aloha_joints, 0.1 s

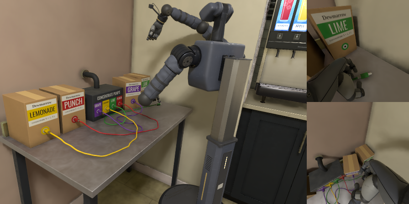R joints 126 -9 -83 70 97 -85 118, 455 228 543, -8 54 -84, 89 -34 -30, 16, tips 16 25 106, 17 68 108, 6 43 74, -10 40 66, -22 39 60. L joints 24 26 -47 97 21 -51 64, 544 43 41, 2 -49 -87, -100 -7 2, 16, tips 17 -25 106, 17 -69 108, 7 -43 74, -10 -40 66, -21 -39 60. Torso joints 869. Base. Camera -729 903 523, 80 -52 -30, -52 -85 8
[0.427, 0.456, -0.827, 1.687, 0.374, -0.897, 1.118, 0.17, 0.017, -0.025, 0.106, 0.017, -0.069, 0.108, 0.007, -0.043, 0.074, -0.010, -0.040, 0.066, -0.021, -0.039, 0.060, 2.203, -0.162, -1.452, 1.227, 1.692, -1.479, 2.059, 0.16, 0.016, 0.025, 0.106, 0.017, 0.068, 0.108, 0.006, 0.043, 0.074, -0.010, 0.040, 0.066, -0.022, 0.039, 0.060, 0.869, 0.000, 0.000, 0.000]

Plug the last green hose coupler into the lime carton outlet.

[0.454, 0.453, -0.855, 1.642, 0.419, -0.849, 1.050, 0.17, 0.017, -0.025, 0.106, 0.017, -0.069, 0.108, 0.007, -0.044, 0.073, -0.010, -0.040, 0.066, -0.021, -0.039, 0.059, 2.203, -0.162, -1.451, 1.227, 1.692, -1.479, 2.059, 0.16, 0.016, 0.025, 0.106, 0.017, 0.069, 0.107, 0.006, 0.044, 0.074, -0.010, 0.040, 0.066, -0.021, 0.039, 0.059, 0.869, 0.000, 0.000, 0.000]
